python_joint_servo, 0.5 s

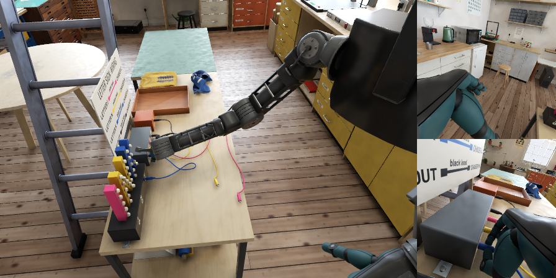R joints 21 27 -1 65 -22 -91 121, 511 -613 32, 23 -28 -93, -57 -82 11, 0, tips 16 36 105, 18 56 108, 7 45 62, -10 43 56. L joints 22 27 -11 130 39 -83 62, 519 134 363, 18 -66 -73, -98 -21 -5, 96, tips 15 12 123, 21 -106 124, 4 -106 125, -13 -107 122. Torso joints 403. Base. Camera 744 170 812, -42 -62 -66, -81 59 -3
right.servo_j([0.366, 0.467, -0.021, 1.141, -0.383, -1.580, 2.118])
right.gripper.move(0.000)
right.move_thumb(0.016, 0.036, 0.105)
right.move_index(0.018, 0.056, 0.108)
right.move_middle(0.007, 0.045, 0.062)
right.move_ring(-0.010, 0.043, 0.056)
left.servo_j([0.390, 0.475, -0.189, 2.271, 0.672, -1.446, 1.083])
left.gripper.move(0.096)
left.move_thumb(0.015, 0.012, 0.123)
left.move_index(0.021, -0.106, 0.124)
left.move_middle(0.004, -0.106, 0.125)
left.move_ring(-0.013, -0.107, 0.122)
torso.move(0.403)
base.move(0.000, 0.000, 0.000)

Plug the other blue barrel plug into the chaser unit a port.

right.servo_j([0.300, 0.453, 0.000, 1.215, -0.385, -1.608, 2.144])
right.gripper.move(0.006)
right.move_thumb(0.016, 0.031, 0.107)
right.move_index(0.018, 0.061, 0.109)
left.servo_j([0.392, 0.474, -0.190, 2.269, 0.672, -1.446, 1.082])
